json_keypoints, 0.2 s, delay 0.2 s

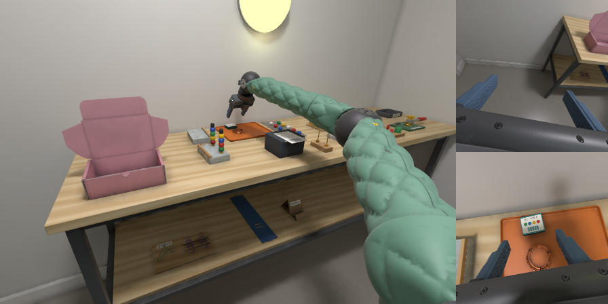R 1036 -682 93, 57 -4 -82, -7 -100 0, 76. L 461 509 235, 77 -26 -58, -32 -95 -1, 110. Base. Head -33 24. Camera 136 -50 388, 76 -49 -42, -54 -84 0
{"right": {"points": [967.2, -676.6, 190.9, 1039.1, -633.8, 92.4, 1032.3, -729.5, 92.6]}, "left": {"points": [368.0, 540.2, 304.8, 439.6, 447.5, 234.7, 481.5, 570.5, 235.4]}, "base": [0.0, 0.0, 0.000], "head": [-0.574, 0.427]}

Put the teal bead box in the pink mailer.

{"right": {"points": [988.6, -677.4, 159.6, 1060.5, -634.6, 61.1, 1053.8, -730.3, 61.3]}, "left": {"points": [367.9, 540.2, 304.7, 439.5, 447.5, 234.7, 481.5, 570.5, 235.5]}}
